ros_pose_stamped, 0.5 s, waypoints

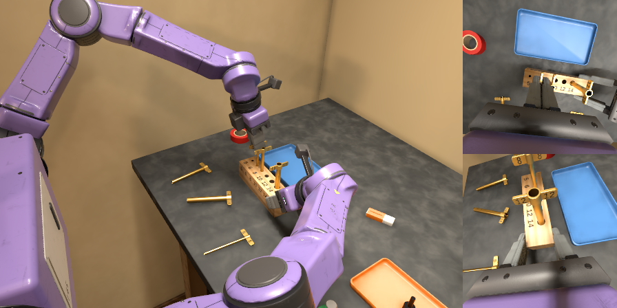R 595 86 43, -4 71 -70, 100 5 0, 50. L 595 214 118, 26 2 -97, 6 -100 0, 7. Camera 220 -481 658, 32 74 -59, 91 -40 -1
right_pose: {position: {x: 0.5955, y: 0.0858, z: 0.0432}, orientation: {x: -0.635, y: -0.670, z: -0.265, w: 0.280}}
right_gripper: {position: 0.0498}
left_pose: {position: {x: 0.5950, y: 0.2144, z: 0.1175}, orientation: {x: -0.991, y: -0.028, z: -0.129, w: 0.005}}
left_gripper: {position: 0.0068}

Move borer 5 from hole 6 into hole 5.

right_pose: {position: {x: 0.5955, y: 0.0859, z: 0.0430}, orientation: {x: -0.635, y: -0.669, z: -0.265, w: 0.280}}
right_gripper: {position: 0.0416}
left_pose: {position: {x: 0.5945, y: 0.2236, z: 0.1633}, orientation: {x: -0.991, y: -0.028, z: -0.131, w: 0.005}}
left_gripper: {position: 0.0000}
